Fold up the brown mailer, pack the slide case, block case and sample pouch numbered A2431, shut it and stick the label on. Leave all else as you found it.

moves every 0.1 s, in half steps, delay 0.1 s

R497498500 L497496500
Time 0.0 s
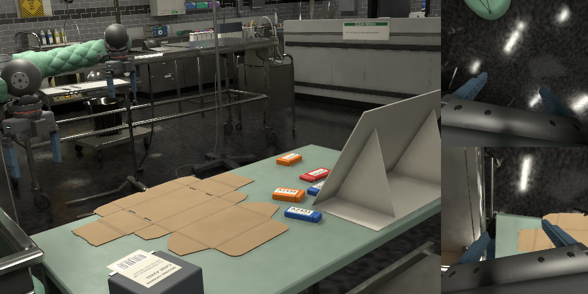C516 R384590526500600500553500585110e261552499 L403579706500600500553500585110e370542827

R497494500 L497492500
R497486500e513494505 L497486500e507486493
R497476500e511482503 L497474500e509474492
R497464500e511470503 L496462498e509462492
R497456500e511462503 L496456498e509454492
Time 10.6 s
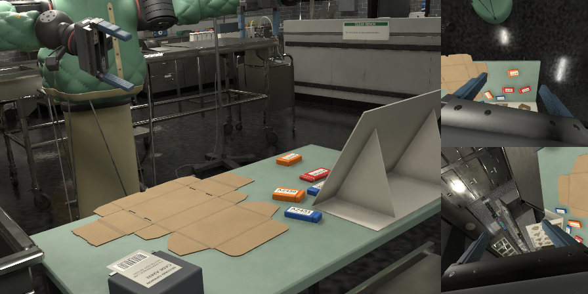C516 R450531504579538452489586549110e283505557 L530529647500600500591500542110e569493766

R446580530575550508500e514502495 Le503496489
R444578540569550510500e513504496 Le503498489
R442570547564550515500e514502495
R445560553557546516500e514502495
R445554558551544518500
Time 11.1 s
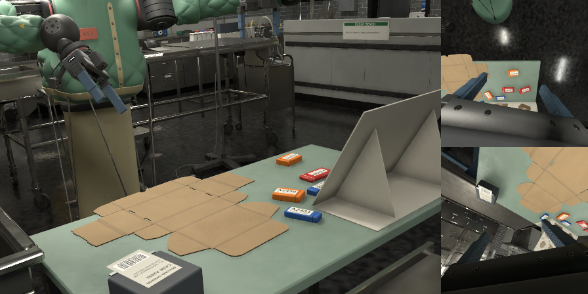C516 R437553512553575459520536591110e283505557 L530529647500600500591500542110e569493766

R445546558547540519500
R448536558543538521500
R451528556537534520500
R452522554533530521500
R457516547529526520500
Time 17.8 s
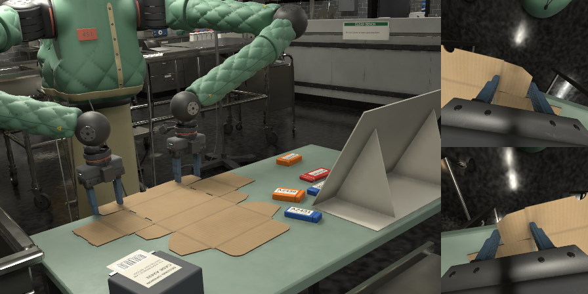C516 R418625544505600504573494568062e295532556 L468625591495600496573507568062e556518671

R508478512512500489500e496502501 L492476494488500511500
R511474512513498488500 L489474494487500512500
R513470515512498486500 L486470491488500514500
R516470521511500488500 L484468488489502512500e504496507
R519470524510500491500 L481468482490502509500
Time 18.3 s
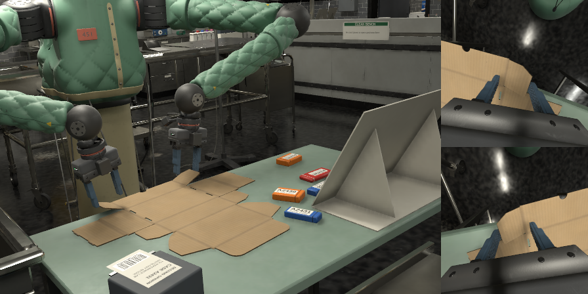C516 R419619545513598512572482567062e291531557 L467619590487598488571518568062e559518677

R526474528510500491500 L473472476490500509500
R530482533510500491500 L469480472490500509500
R536492540512498489500 L463492468491500511500
R540506542512498489500 L461504463491502511500
R542520543513498488500 L459518461489502512500e483532472
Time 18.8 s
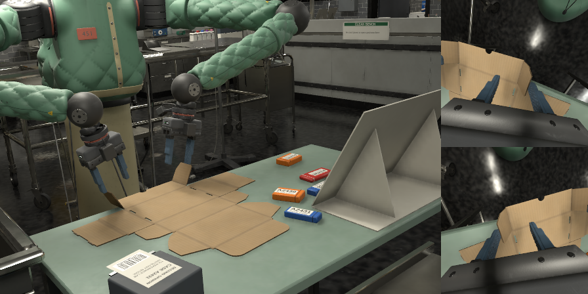C516 R423611550518597517571475566062e292530557 L462611586481597482570526566061e559516676

R538510536512500486500 L463508466487500512500e487522480
R528506534512500486500 L469504477485500513500e492524491
R518506529513500485500e508528506 L475508487485500513500e497532503
R512512519515500484500 L486514494484500515500
R505518509513500485500 L493518495485500516500
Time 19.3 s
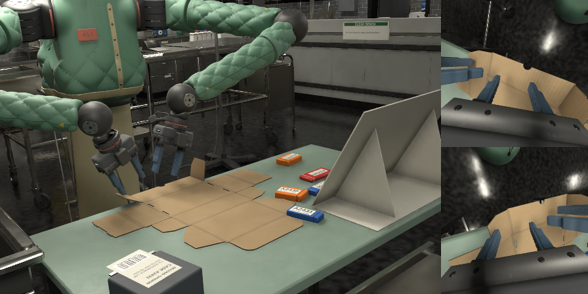C516 R434616559529591528567459562060e294538558 L452615576470591472567541562059e556523672

R503524503509500489500 L497522497491500511500
R503520503 L496520498
R501512501 L497512500
hold
hold
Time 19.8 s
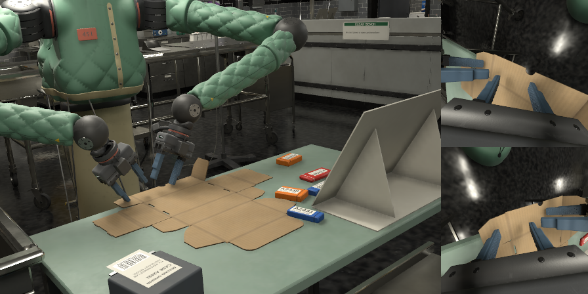C516 R435620560536587534563450559060e293543560 L451620575463587466563550559059e557529676

hold
hold
hold
hold
hold
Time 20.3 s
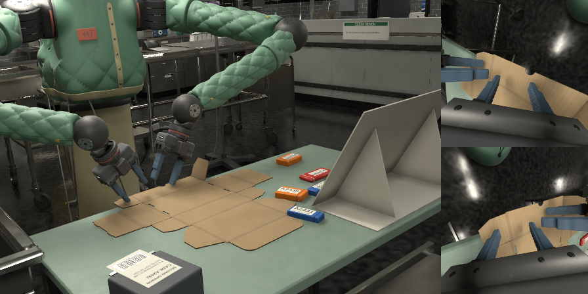C516 R435621560537587534563450560060e293543560 L451621575463587466563550559059e557529676

hold
hold
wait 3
R499492501499500501500 L500492503501500499500
R492472494490500509500 L507472510509500489500
R482452486481500520500 L516452518518500481500
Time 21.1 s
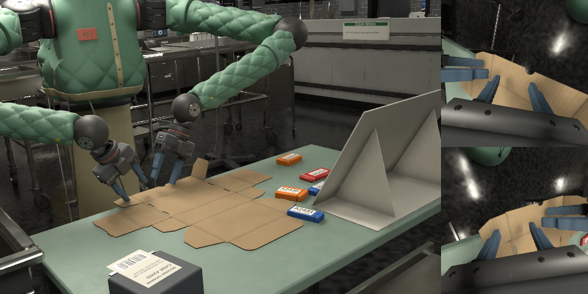C516 R434620560535587533564452560060e293543560 L451620575464588467564548560059e557529676

R472454475476500524500 L527454530522500477500e494442470
R465470459475500526500e524450481 L544470536525500474500e494444476
R482486435476500524500e541462482 L567488517524500476500
R507496415481500520500e565476482 L587498492521500478500
R531504410487500515500e577490484 L595504468515500484500
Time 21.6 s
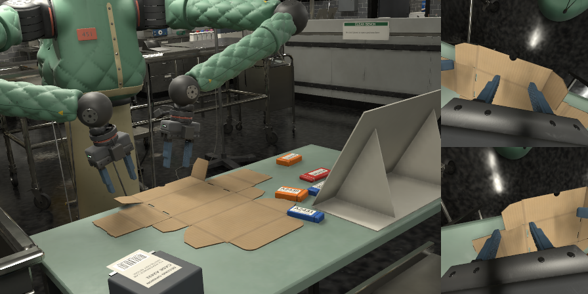C516 R428612550517597515571477567060e296530555 L461612581482597484571524566059e557515672

R544504409491500511500e587496486 L593504454509500489500
R551504413491500508500e588504490 L589506449506500492500
R554500413491500505500e595504492 L588502448505500493500
R552500415494500505500 L585500448505500493500
R551498416496500504500 L580500449505500493500
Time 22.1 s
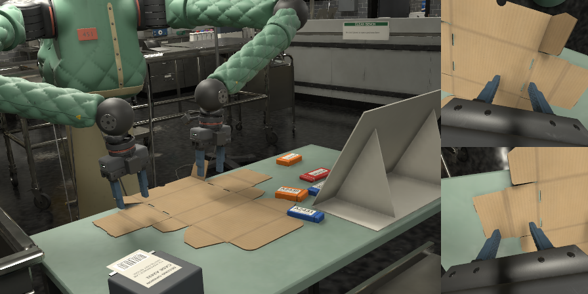C516 R441614523506600506573491568060e316527552 L488614567493600494573510568059e556511670

R545500430494500503500 L567502455
R534500445 L554500464503500497500
R517500471496500501500 L529498482e486506475
R503498492e532504503 Le488504481
hold
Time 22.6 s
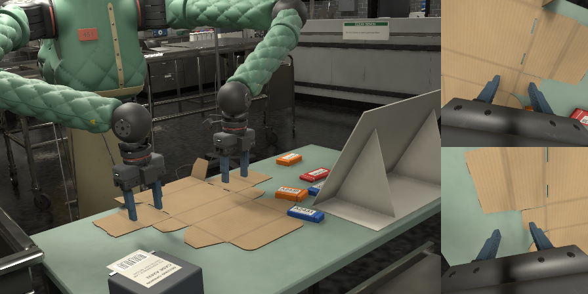C516 R450615508503600504573495568060e332528551 L503615557495600497573506568059e554512666

hold
hold
hold
hold
L497496500
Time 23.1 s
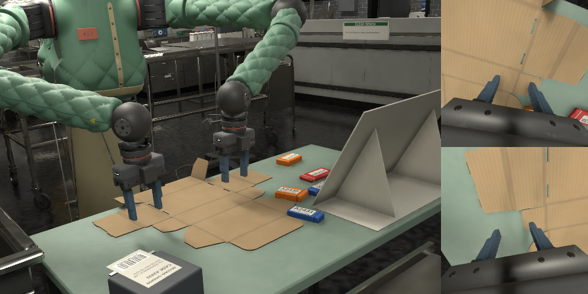C516 R450615508504600503573495569060e332527551 L502615557495600497573506568059e554512666

L496494501
hold
hold
hold
R488498514501500499500 L476504527500502497500
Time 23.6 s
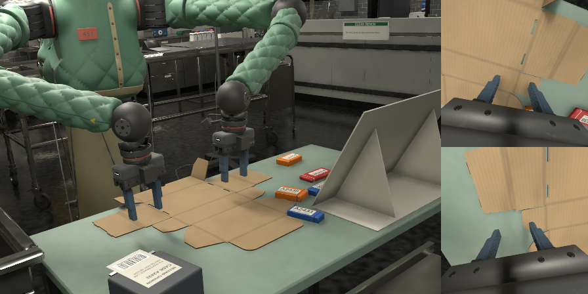C516 R450615508504600503573495568060e332527551 L502615557495600497573506568059e554511666

R479500527501502499500 L452510551502502496500
R470500535 L439514566503504494500e499508499
R467498541501502499500 L434514570503504494500e495506491
R467500541501504499500 L439516566503504497500e493510490
R468502542501504499500 L443522562503504497500e493516490
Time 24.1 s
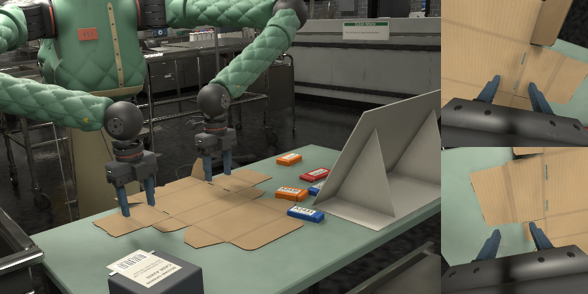C516 R444615516505600504574494567060e325528551 L489618572499600498575502566059e555511668

R467502541501502499500 L461528541e489526485
R467500541501502499500 L479534522501502499500
R468498539501502499500 L492528510
R468502542501502499500e476506503 L498520504
R467500541501504499500e476504503 L500508500
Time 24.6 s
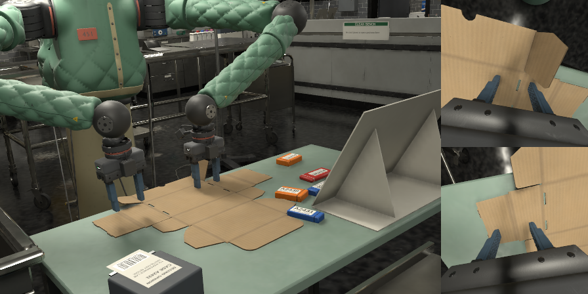C516 R436616527506600504575493565060e313528552 L483626579501600500577500564059e555515668

R467500541e477510505
R468502539503502500500e477508505 L496506496
R468502539504502499500 L490506492
R467500541 L484506485500502500500
R468500539501502499500 L478506479500504500500
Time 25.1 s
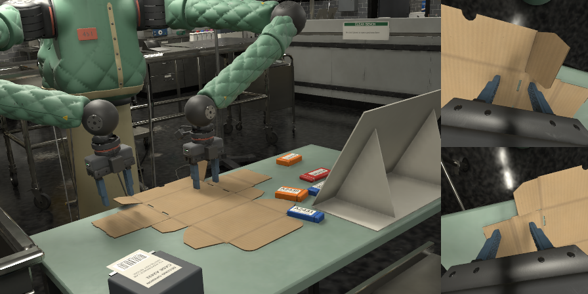C516 R428617537507600506577491563060e303528554 L482626579500600500577500564059e554516667

R471500537501504499500 L474506477
R474500534 L476506479500504500500
R479500527 L481506485
R483500520501502499500 L486506491
R491498511 L492506497
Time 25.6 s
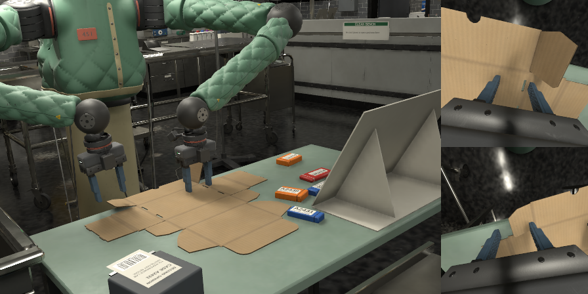C516 R421618547508599507578490562060e295529555 L476626573500600500578500562059e550517661

R495496507500500500500 L496506498
hold
hold
R511518501501496499500e524512497
R520536501503494497500e534520496
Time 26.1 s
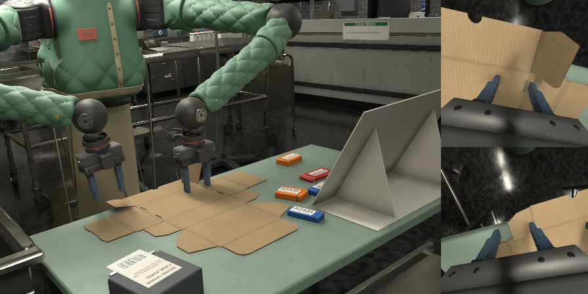C516 R420618548509599507578489561060e293529556 L476626572500600500579500562059e550517660

R521536502503494497500 Le491504487
R517522504502496496500
R515508511503498494500
R516494515505500493500
R512480513505500493500
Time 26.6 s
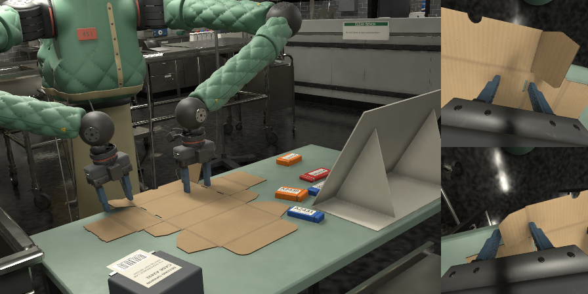C516 R425625549512599511575484564060e298533556 L476626572500600500579500562059e549516660

R507472507505500493500
R507470507509500492500
R507468507509500489500
R509466510512500486500
R511466515515500484500
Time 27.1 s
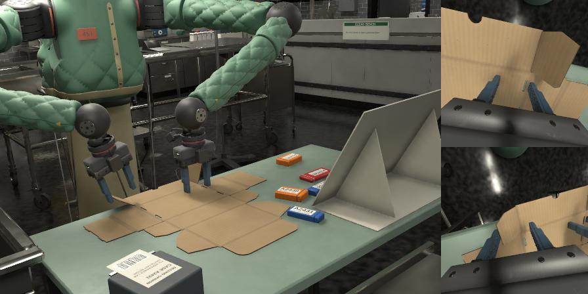C516 R427619550519597516574475563060e295533556 L476626572500600500579500562059e549516660

R515466516515500484500
R519470518512500486500
R523474522509500489500
R524484524506500492500e517508498
R527490527505500493500
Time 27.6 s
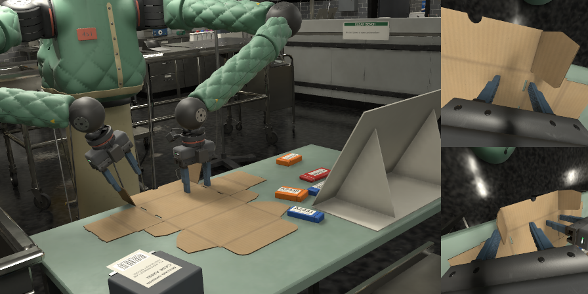C516 R431611554531591527569459559060e292535558 L476626572500600500579500562059e549516660

R528498525504500496500
R527506527504500496500
R526512525 L500502506499500501500
R524520524503500497500 L509482519491498508500
R522524521503500494500 L515458538484494518500
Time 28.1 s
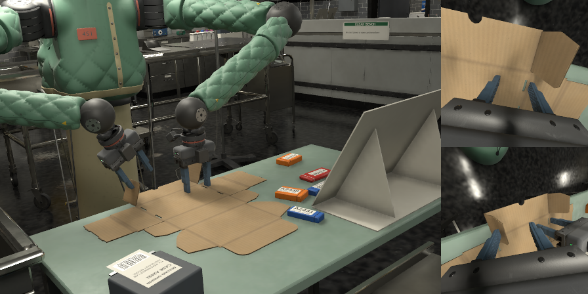C516 R440612561535589530568454557060e296538557 L476626573499600499579501562059e550516660

R516524518503500494500 L512444552479494524500
R509522513 L494448559479496524500
R504522507501500499500e517516501 L477460564479498524500e537510585
R501522504 L463470558480498523500e526512571
L467478530485500519500
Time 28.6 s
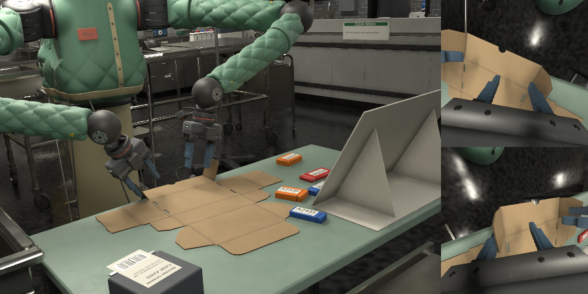C516 R443619564538587532566450556060e299543558 L475614587478596480573529562059e563516685

L479482500487500515500
R496500498 L478484485489500512500
L474486480492500510500
L471490477
L470496476497500503500
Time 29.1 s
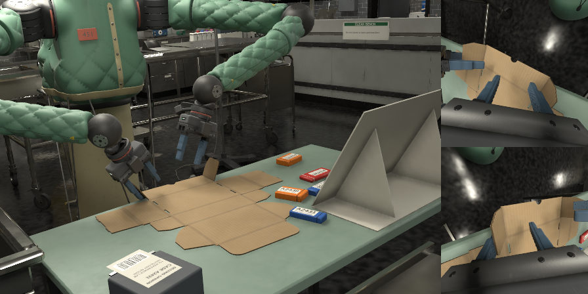C516 R443621564538587533566450556060e299544558 L469611586467590471568544559059e565519692

L467504476496500504500
L470512479496500504500e483520464
L475520482497500503500e483518464
L480524483497500503500e483520467
L482526489496500504500
